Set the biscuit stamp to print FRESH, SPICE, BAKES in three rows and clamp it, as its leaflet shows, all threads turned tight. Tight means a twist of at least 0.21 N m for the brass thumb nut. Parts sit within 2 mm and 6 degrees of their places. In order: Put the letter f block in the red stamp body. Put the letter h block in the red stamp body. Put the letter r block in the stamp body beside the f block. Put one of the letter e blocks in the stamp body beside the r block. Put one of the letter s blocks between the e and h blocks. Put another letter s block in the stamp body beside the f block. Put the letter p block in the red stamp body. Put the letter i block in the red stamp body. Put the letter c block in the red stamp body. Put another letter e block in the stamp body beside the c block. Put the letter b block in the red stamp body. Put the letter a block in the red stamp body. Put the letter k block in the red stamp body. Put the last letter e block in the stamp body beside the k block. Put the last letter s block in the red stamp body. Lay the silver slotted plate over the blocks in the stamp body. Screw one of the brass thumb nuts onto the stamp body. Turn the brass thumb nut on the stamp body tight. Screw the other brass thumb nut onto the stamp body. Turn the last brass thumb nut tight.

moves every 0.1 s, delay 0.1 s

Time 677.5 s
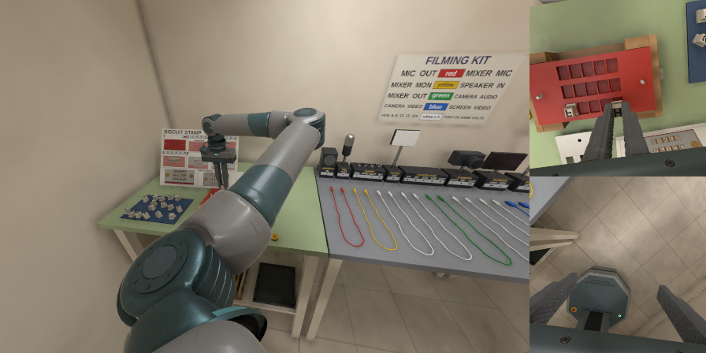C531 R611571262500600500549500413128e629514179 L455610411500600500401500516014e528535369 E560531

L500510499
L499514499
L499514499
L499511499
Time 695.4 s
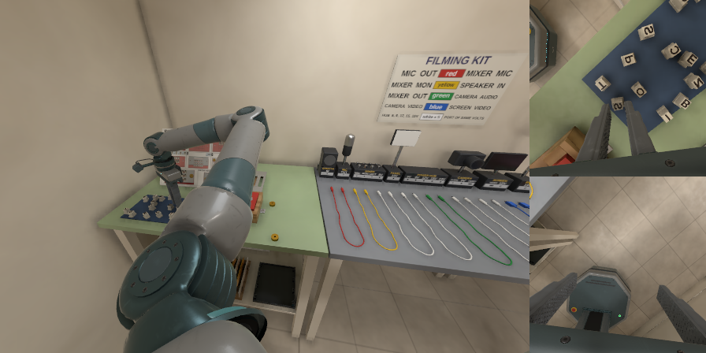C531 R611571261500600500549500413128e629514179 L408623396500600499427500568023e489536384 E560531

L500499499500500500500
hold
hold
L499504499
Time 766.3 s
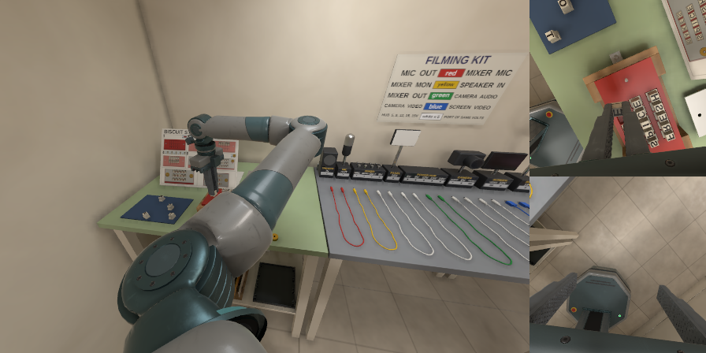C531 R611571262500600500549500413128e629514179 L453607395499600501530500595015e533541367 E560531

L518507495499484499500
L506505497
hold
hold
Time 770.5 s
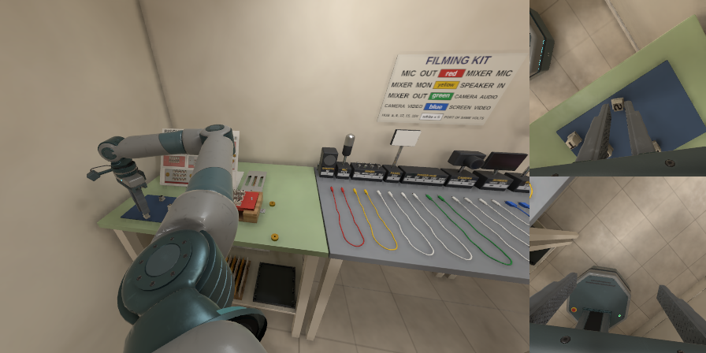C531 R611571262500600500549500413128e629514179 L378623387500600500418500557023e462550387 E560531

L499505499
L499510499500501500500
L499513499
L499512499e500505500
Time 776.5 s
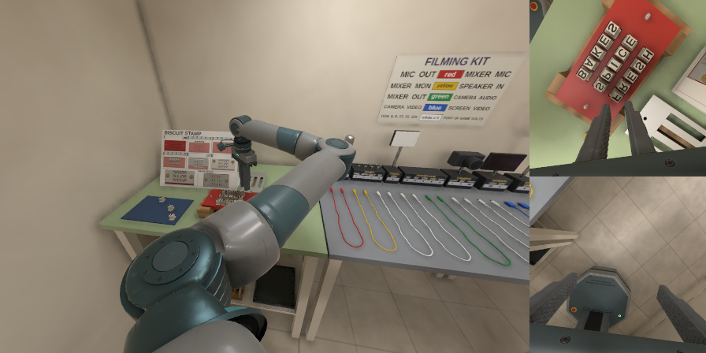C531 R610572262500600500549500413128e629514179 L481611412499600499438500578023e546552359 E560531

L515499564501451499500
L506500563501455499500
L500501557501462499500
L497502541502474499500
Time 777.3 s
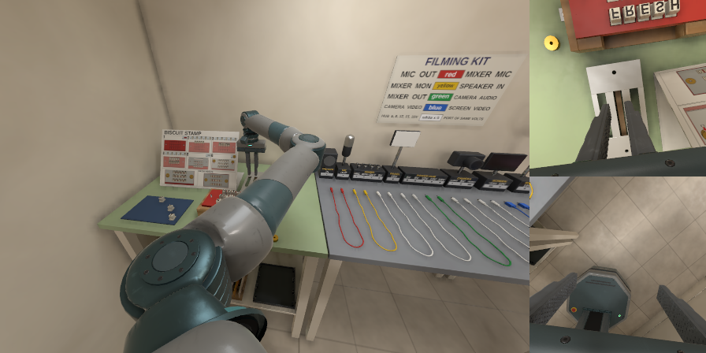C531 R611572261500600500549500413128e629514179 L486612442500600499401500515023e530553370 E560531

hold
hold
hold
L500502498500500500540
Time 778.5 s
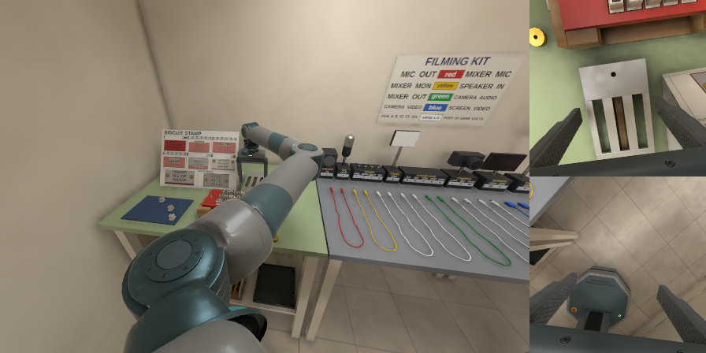C531 R611572261500600500549500413128e629514179 L486626442500600499401500515116e531560370 E560531

L500510499
L500504499
hold
hold
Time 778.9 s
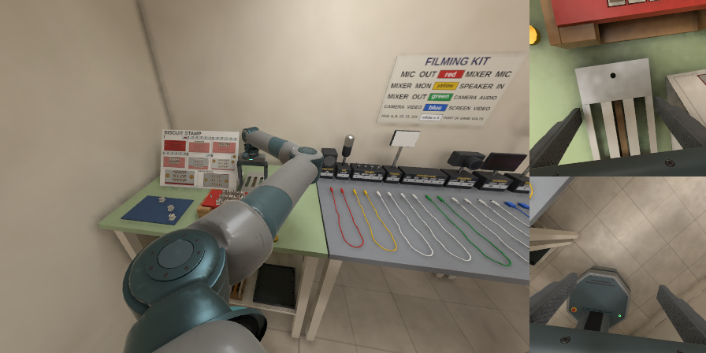C531 R611572261500600500549500413128e629514179 L486630442500600499401500515116e531563370 E560531

hold
L499499498501500500460
L499499498501500500460
L500499499500500500460
L500499499500500500490
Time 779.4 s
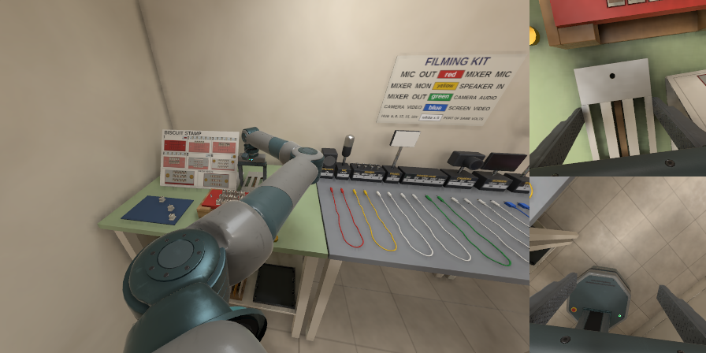C531 R611572261500600500549500413128e629514179 L486630442500600500401500515108e531563370 E560531

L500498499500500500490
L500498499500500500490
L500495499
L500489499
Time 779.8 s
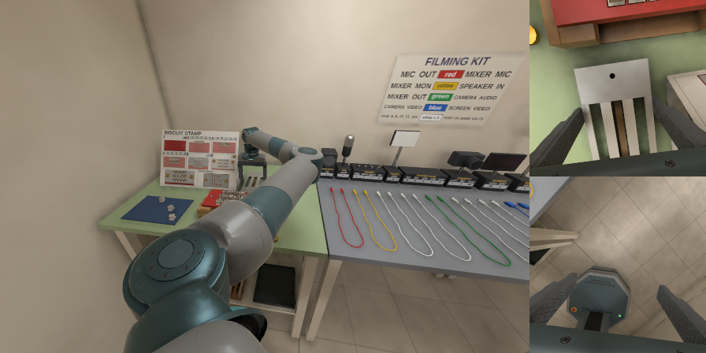C531 R611572261500600500549500413128e629514179 L486630442500600500401500515108e531563370 E560531

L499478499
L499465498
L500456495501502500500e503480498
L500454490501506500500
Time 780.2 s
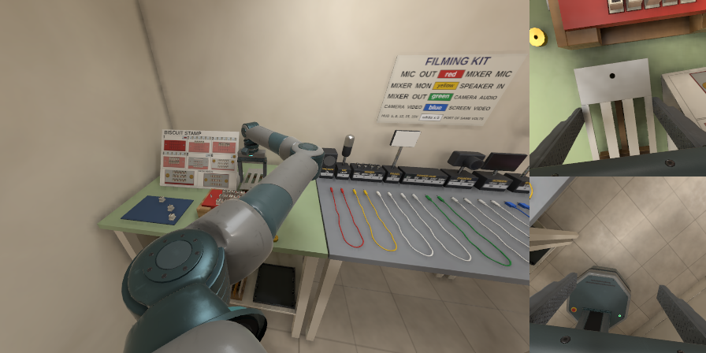C531 R611572261500600500549500413128e629514179 L486621442500600500401500515108e531557370 E560531

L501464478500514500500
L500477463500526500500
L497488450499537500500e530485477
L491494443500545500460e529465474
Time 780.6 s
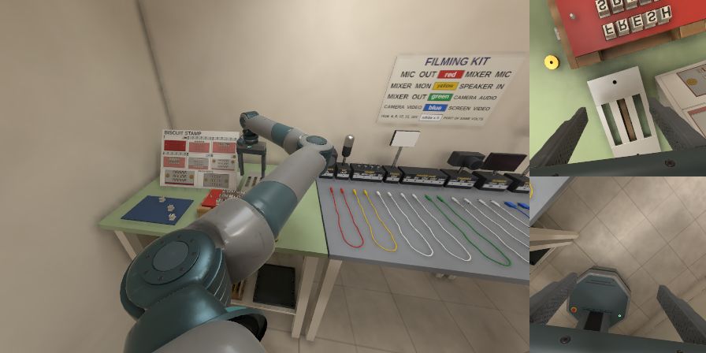C531 R611572261500600500549500413128e629514179 L486611432500600501408500540098e538552365 E560531

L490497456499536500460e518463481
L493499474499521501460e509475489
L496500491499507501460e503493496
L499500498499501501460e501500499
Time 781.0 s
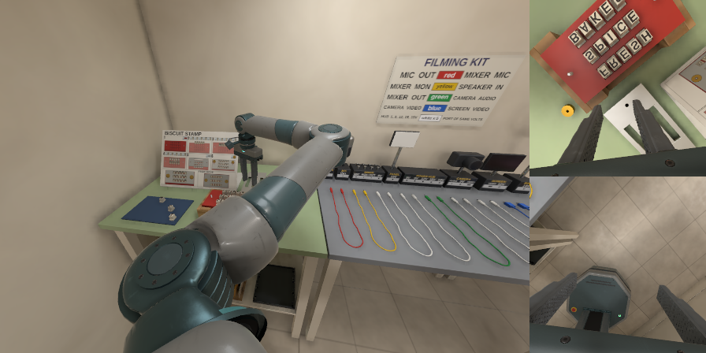C531 R610572262500600500549500413128e629514180 L484611422500600501425500567019e542543361 E560531

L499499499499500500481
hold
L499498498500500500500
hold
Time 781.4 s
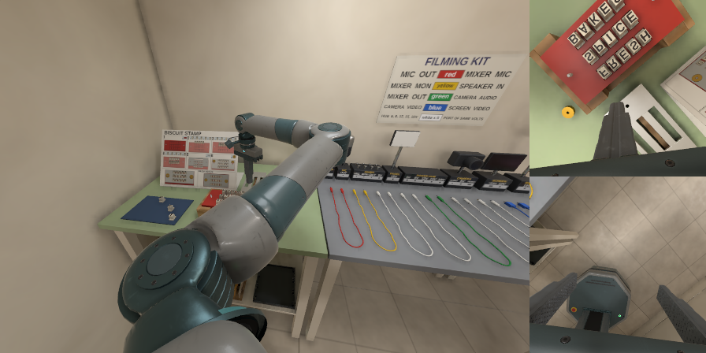C531 R610572262500600500549500413128e629514179 L483611421500600500425500567000e542542360 E560531

hold
L505499504500497500540
L512498511500492500540
L520498524500484500540
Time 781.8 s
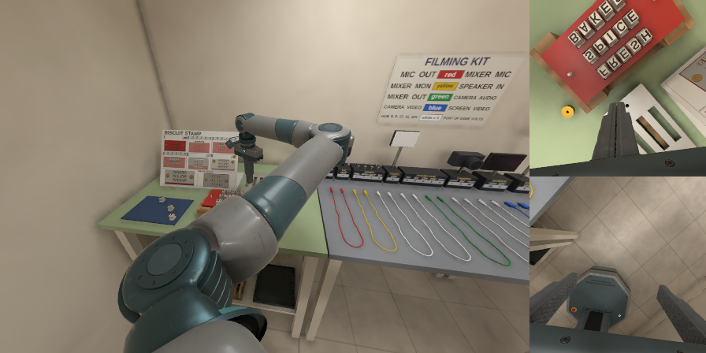C531 R610572262500600500549500413128e629514179 L484611422500600500424500565016e542542361 E560531

L524498537500476500540
L519499550500470500540
L510500557501467500540
L498501554501470500540
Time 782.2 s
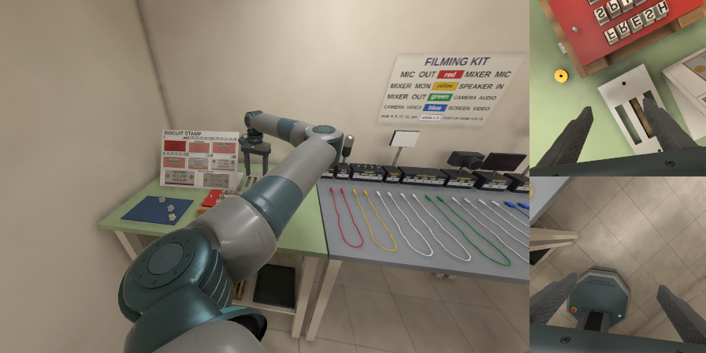C531 R610572262500600500549500413128e629514179 L491611435499600499409500542095e539545364 E560531

L490502545501475499519
L489503529501484499500
L493503515
L497502505502497499500
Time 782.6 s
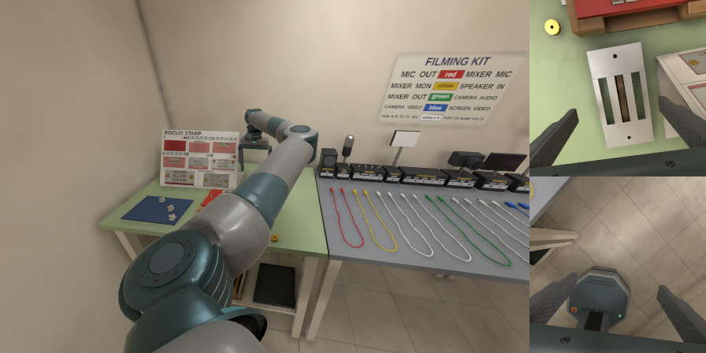C531 R611572261500600500549500413128e629514179 L489612450499600498401500515128e526547373 E560531

hold
hold
hold
hold
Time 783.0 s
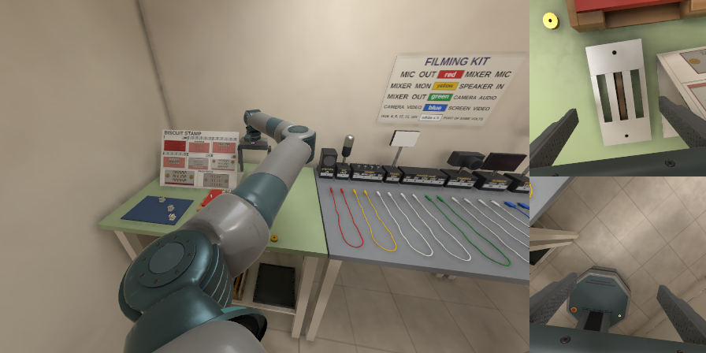C531 R611572261500600500549500413128e629514179 L489613451500600500401500514128e524547374 E560531

L500505498
L500512498
L500522498
L500529499
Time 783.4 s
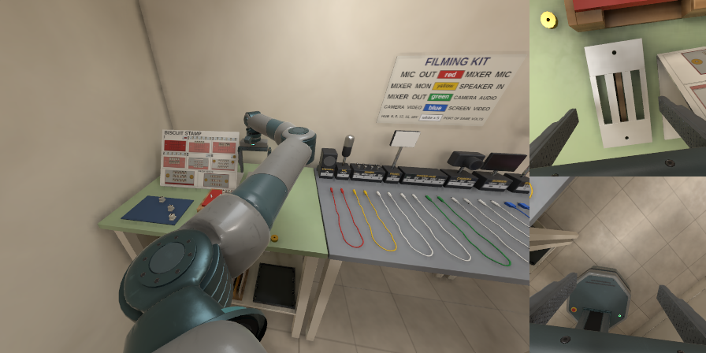C531 R611572261500600500549500413128e629514179 L489616451500600500401500514128e525550374 E560531

L500532499
L499530499
L499524499
L499517498
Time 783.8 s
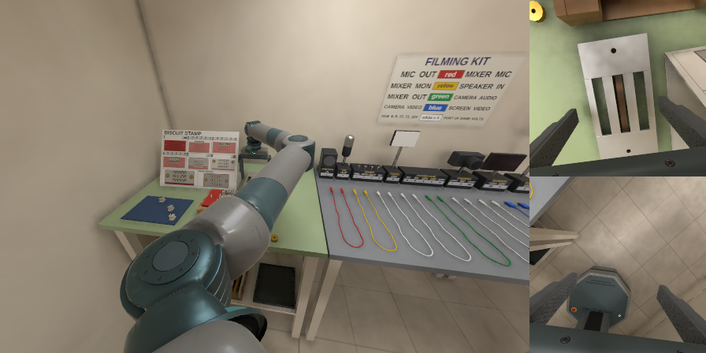C531 R611572261500600500549500413128e629514179 L489626451500600500401500514128e525555374 E560531

L500510498
hold
hold
hold
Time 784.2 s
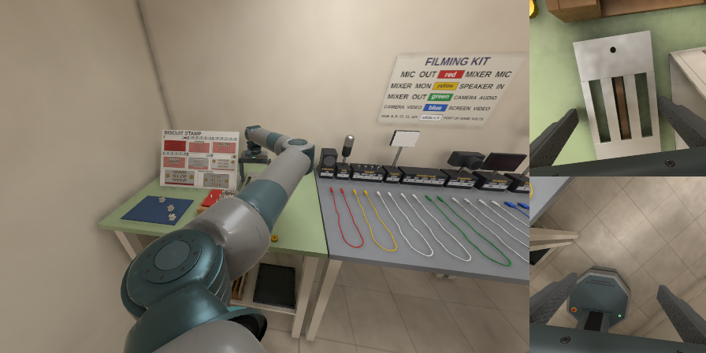C531 R611572261500600500549500413128e629514179 L489630451500600500401500514128e525557374 E560531

L500498499500500500460
L499498499500500500460
L499498499500500500460
L499498499500500500490
L499498498500500500490
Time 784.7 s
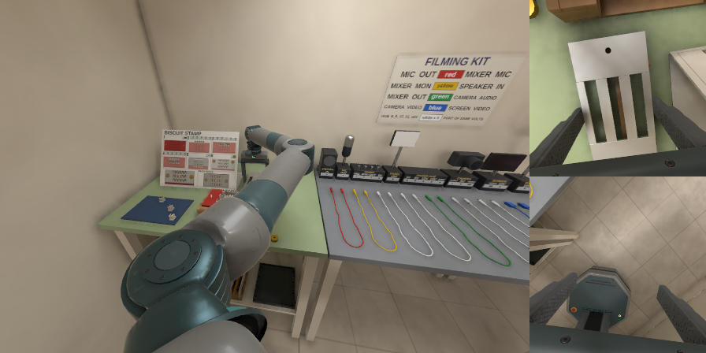C531 R611572261500600500549500413128e629514179 L489630451500600500401500514108e525557374 E560531

L500498498500500500490
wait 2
L500496499
L500491499
L499483499
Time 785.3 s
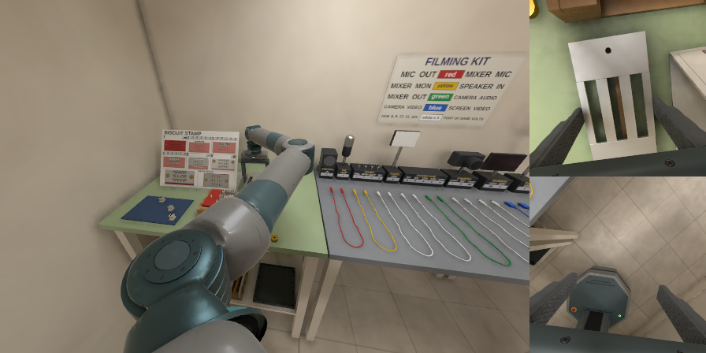C531 R611572261500600500549500413128e629514179 L489630451500600500401500514108e525557374 E560531

L499469498
L500457497500501500500
L502453491500505500500
L505458482500511500500
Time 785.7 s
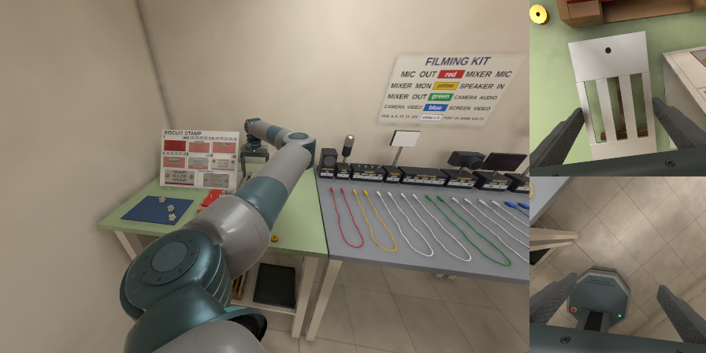C531 R611572261500600500549500413128e629514179 L489618450500600500401500516108e525550373 E560531

L508472463500523500500
L509484447500534500500
L504492436500544501500e544472464
L497496432500549501500e533450463
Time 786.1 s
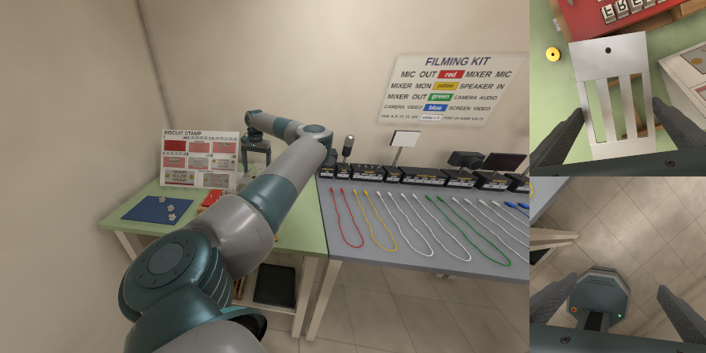C531 R611572261500600500549500413128e629514179 L491611436500600501412500548108e538543364 E560531

L485497433499553501500e512425467
L473498434499556501500e489411473
L461498440499557501500e468412482
L451499447499556501500e458427492
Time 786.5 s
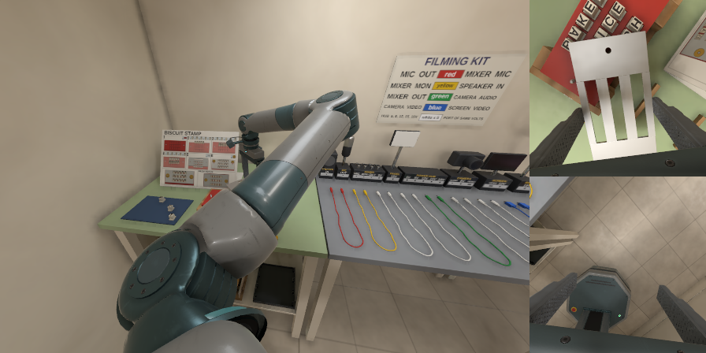C531 R610572261500600500549500413128e629514179 L485611417501600501451499587108e540523356 E560531

L448502457499550501500e456450501
L449505468499542501500e458468508
L461508479499529501500e468484509
L475509488500517501500
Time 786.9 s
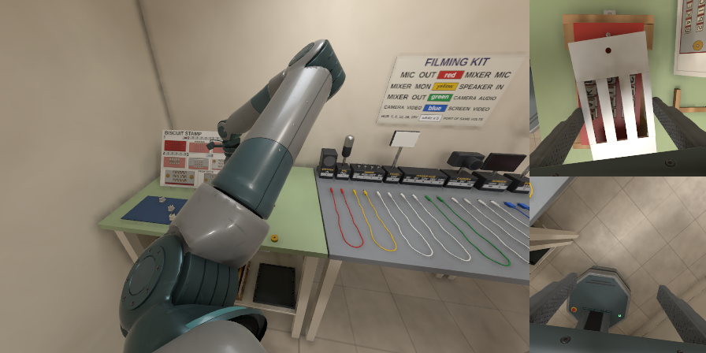C531 R611572262500600500549500413128e629514179 L467612403501600500510500599108e522500356 E560531

L488506494
L496503497
hold
hold
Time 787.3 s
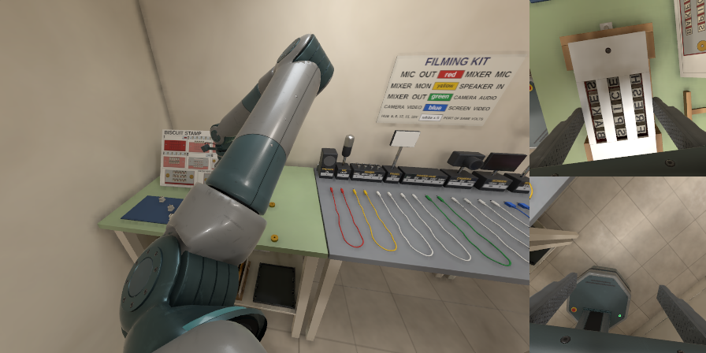C531 R611572262500600500549500413128e629514179 L464614401500600500516500599108e520500357 E560531

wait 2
L499500498
L500502498
L500504498
L500504499
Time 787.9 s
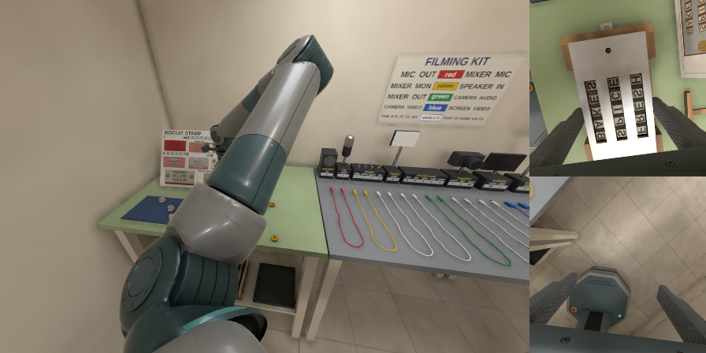C531 R611572262500600500549500413128e629514179 L464615401500600500516500599108e520500357 E560531

L499505499
L499505499
L499505499
L500504499
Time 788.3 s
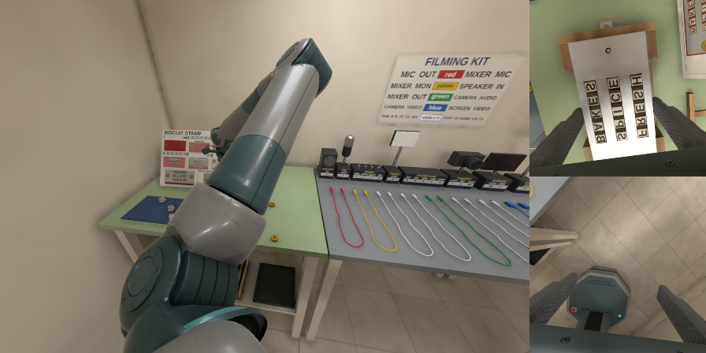C531 R611572262500600500549500413128e629514179 L464617401500600500516500599108e519502358 E560531

L500503499
L500502498
hold
hold
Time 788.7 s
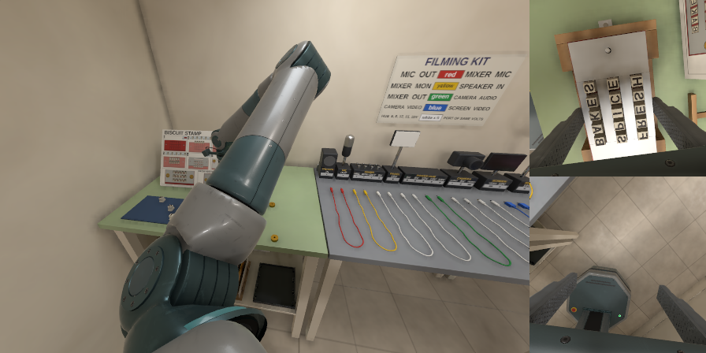C531 R611572262500600500549500413128e629514179 L464619401500600500516500599108e519502359 E560531

L500498499
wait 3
L499499499500500500511
hold
L499500498
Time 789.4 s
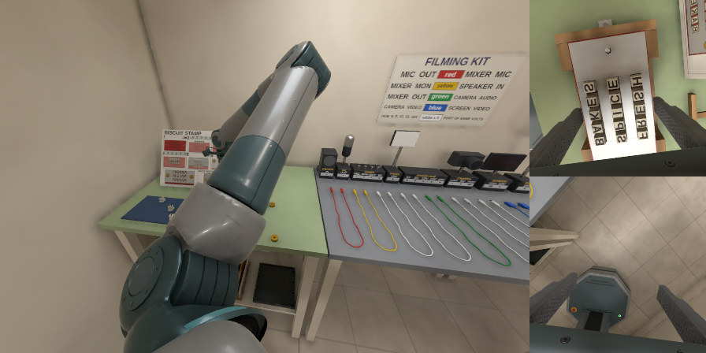C531 R611572262500600500549500413128e629514179 L464619401500600500516500599119e519502359 E560531

hold
hold
hold
L500497499
L500492499
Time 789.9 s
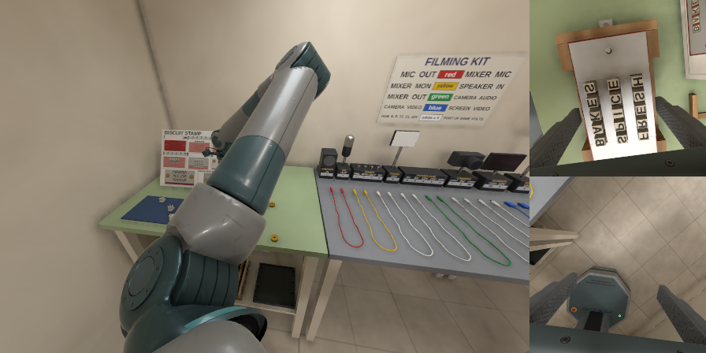C531 R611572262500600500549500413128e629514179 L464619401500600500516500599119e519502359 E560531

L500486499
L504479499500498500500
L512476500500494500500
L528480502500487500500
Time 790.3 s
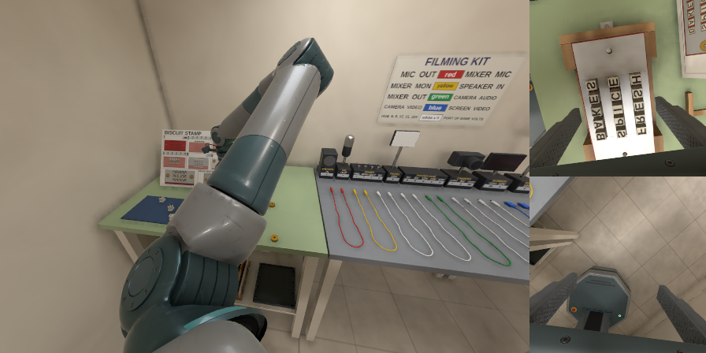C531 R611572262500600500549500413128e629514179 L466613401500600500514500599119e521500356 E560531

L543488503500479500500
L560495505500472500500e550520476
L570498506500466500500e554525472
L575499506500464500500e554528470
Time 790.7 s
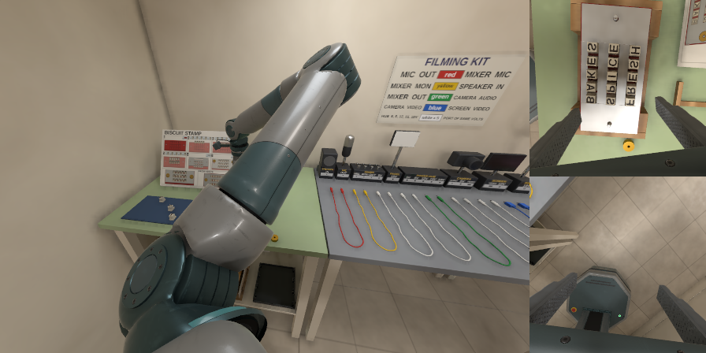C531 R611572262500600500549500413128e629514179 L484610403499600500484500599119e536505348 E560531

L574499505500464499500e549529470
L564501504500469499500e539526475
L551503503500475499500e529522481
L532505502500484499500
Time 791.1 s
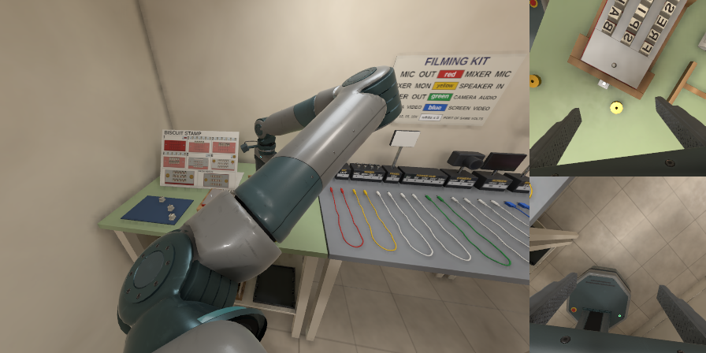C531 R610572262500600500549500413128e629514179 L504611405499600500451500587119e548513341 E560531

L516505501500491499500
L506503500
hold
hold
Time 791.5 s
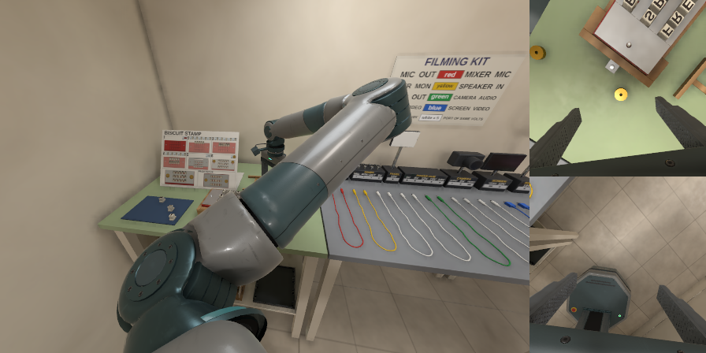C531 R610572262500600500549500413128e629514179 L511613405500600499442500581119e553517338 E560531

L499499499
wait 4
L498499499
hold
hold
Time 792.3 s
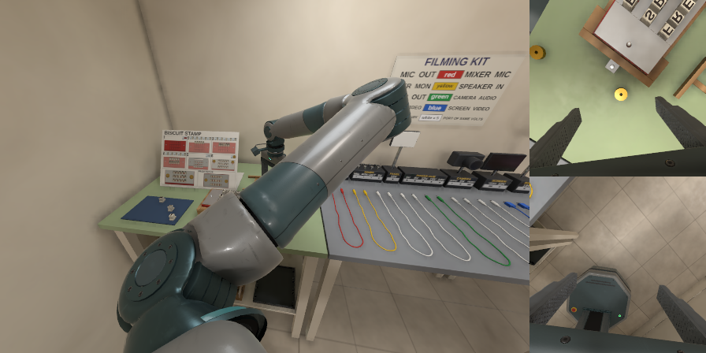C531 R610572262500600500549500413128e629514179 L510613405500600500442500581119e553517338 E560531

hold
hold
L499496500501506500460
L499493500501514500460
L497492500500528500460
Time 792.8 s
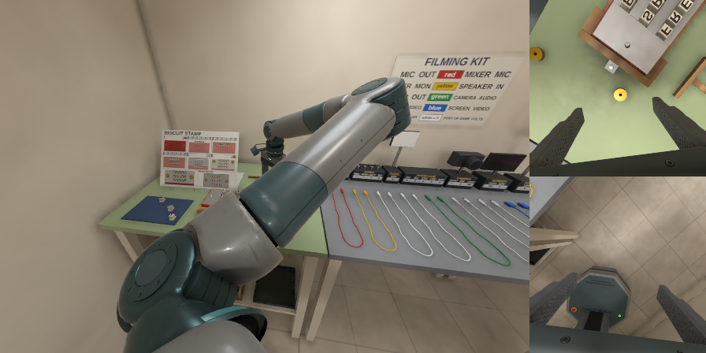C531 R610572262500600500549500413128e629514179 L510613406500600500445500583095e553517338 E560531

L496494500500540500461e489485502
L495498501500544500500e488485504
L496501501500540500500e489487504
L497503500500527500500
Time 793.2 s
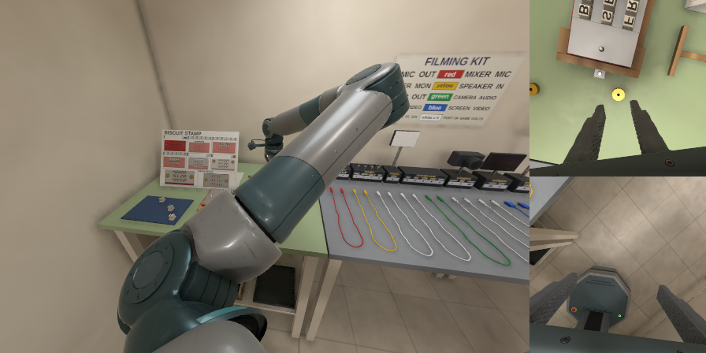C531 R610572262500600500549500413128e629514179 L509611406500600500485500599041e550512338 E560531

L498505500500515500500
hold
L499502499500502500500
hold
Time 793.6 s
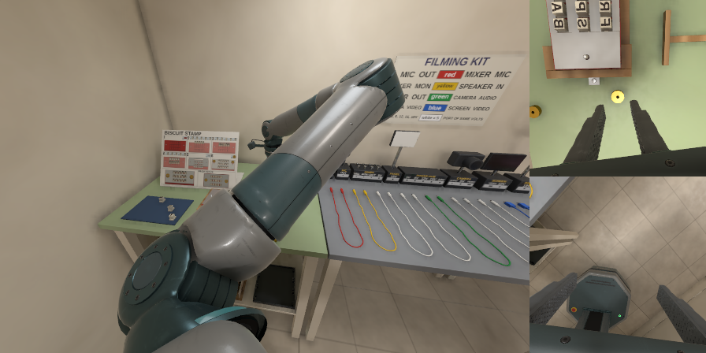C531 R610572262500600500549500413128e629514179 L509613406500600500504500600041e547510340 E560531

hold
hold
L500510499501499500500
L500522499
L500537499
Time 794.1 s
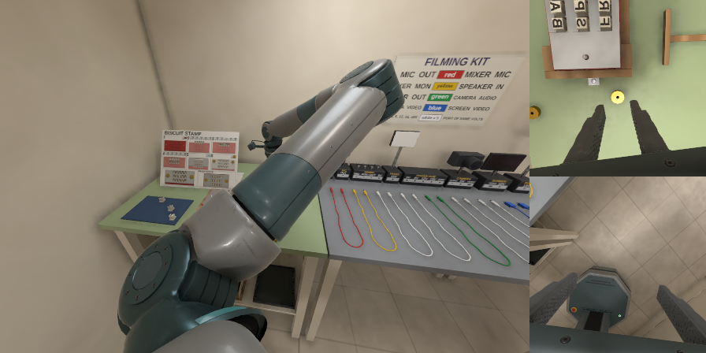C531 R610572262500600500549500413128e629514179 L509615406500600500504500600041e548510340 E560531

L499543499
L499541499
L499533499
L500519499
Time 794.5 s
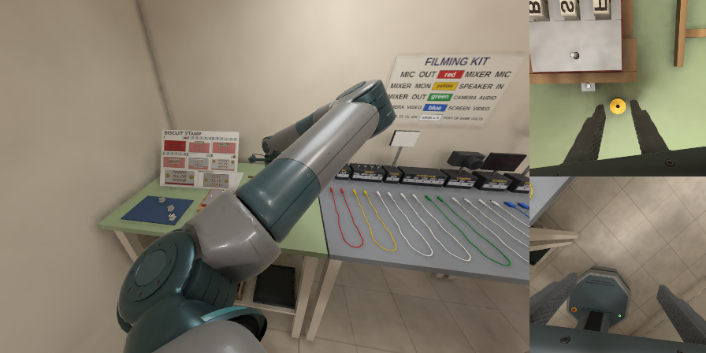C531 R610572262500600500549500413128e629514179 L509630406500600500504500600041e549520344 E560531

hold
L500501499
hold
hold
L499498499500500500460
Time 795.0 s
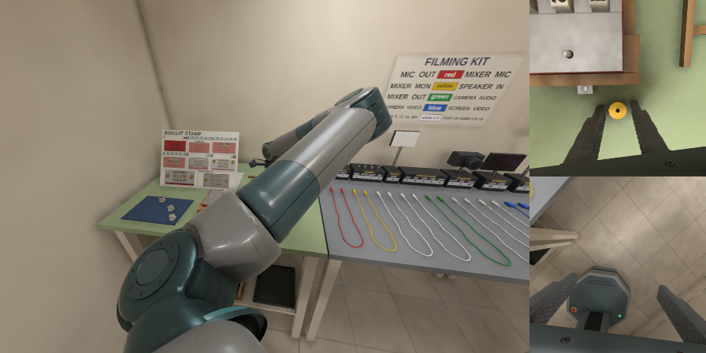C531 R610572262500600500549500413128e629514179 L509632406500600500504500600041e549521345 E560531

hold
L499497499
L500496499
L500491499e498495499
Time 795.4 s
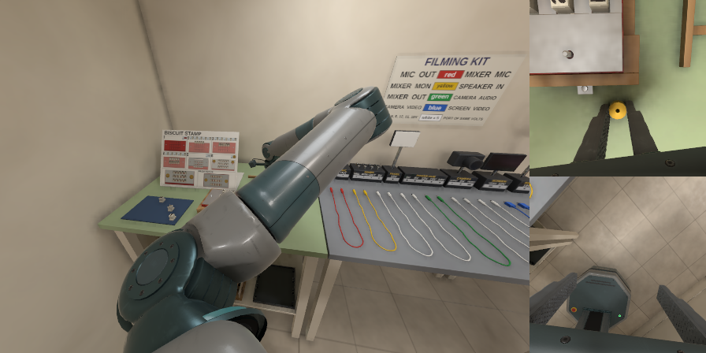C531 R610572262500600500549500413128e629514179 L509632406500600500504500600026e549521345 E560531

L500484499500499500500
L499469499500497500500
L497457498500493500500
L493450496500481500500
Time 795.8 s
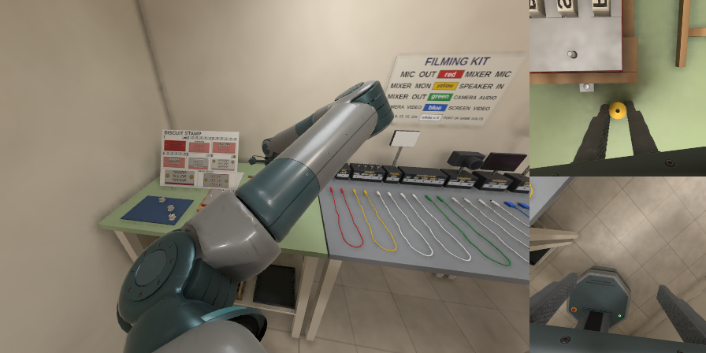C531 R610572262500600500549500413128e629514179 L509628406500600500503500600026e549518344 E560531

L488453494500468500500
L482466492500452500500e503496493
L478480491500440500500e504506499
L476491490499433500500e505514504
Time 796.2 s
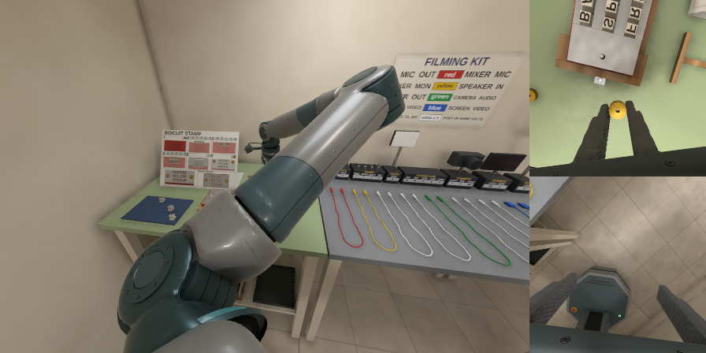C531 R610572262500600500549500413128e629514180 L505611405500600501462499593026e549512340 E560531

L475496490499431500500e506519507
L475498490500431500500e505520508
L474500489500430500500e504521509
L475499490500430500500e502521510
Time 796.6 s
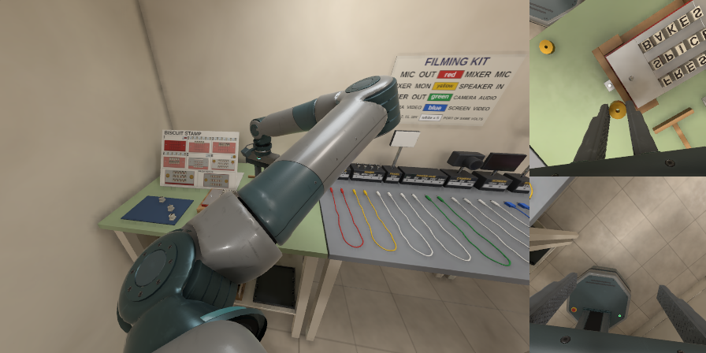C531 R610572262500600500549500413128e629514179 L496610402500600500407500536026e551518342 E560531

L476499490500432500500e501519510
L479501491500441500500e500517509
L483503492500452500500e500515508
L488505495500469500500e500514507
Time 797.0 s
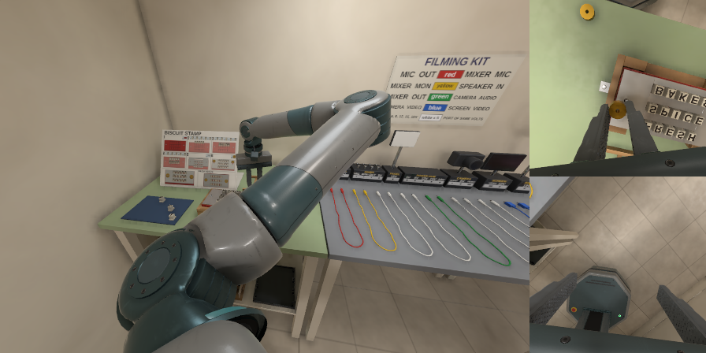C531 R610572262500600500549500413128e629514179 L489610399500600500408500461026e551524345 E560531

L493505497500483500500e501510504
L497504498500493500500e501506502
hold
hold
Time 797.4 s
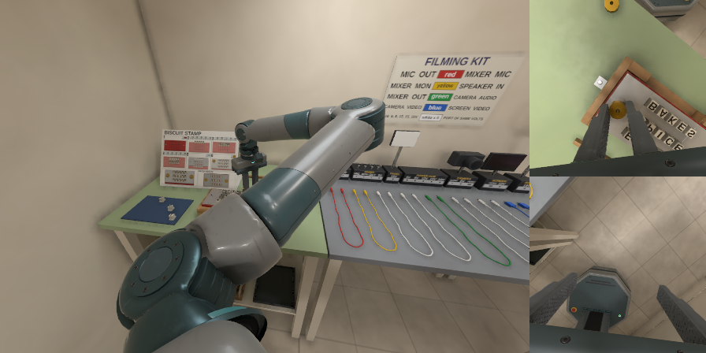C531 R610572262500600500549500413128e629514179 L486612398500600500418500442026e550526346 E560531

hold
L499501499
L499503499
L499505499
L499506499
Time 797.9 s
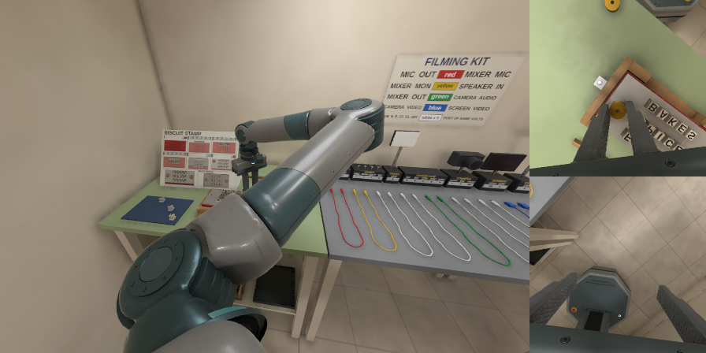C531 R610572262500600500549500413128e629514179 L486613398500600500418500442026e551527347 E560531

L500506499
L500505498
L500504499
L499503499
